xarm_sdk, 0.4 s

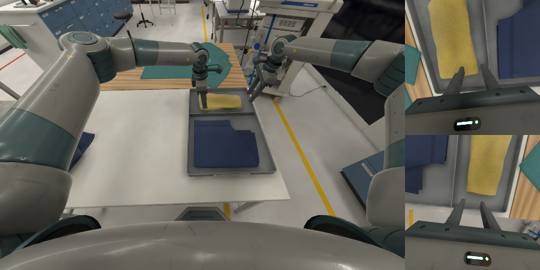R 728 -263 905, 9 20 -97, 99 3 10, 47. L 705 -14 881, 9 -12 -99, -100 -3 -9, 50. Base. Head 0 54. Camera 129 -2 1384, 58 0 -82, 0 -100 0
right.set_servo_cartesian([728.4, -262.9, 905.1, 174.1, -11.4, 92.7])
right.set_gripper_position(309)
left.set_servo_cartesian([705.1, -13.8, 880.6, -175.0, -7.0, -88.9])
left.set_gripper_position(332)
base.move(0.0, 0.0, 0.0)
head.move(0.0, 54.5)

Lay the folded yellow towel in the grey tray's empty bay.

right.set_servo_cartesian([720.7, -210.1, 881.7, 170.2, -3.7, 92.3])
left.set_servo_cartesian([706.3, -0.9, 876.5, -170.8, -3.6, -89.0])
left.set_gripper_position(313)
base.move(-0.1, 0.0, 0.0)
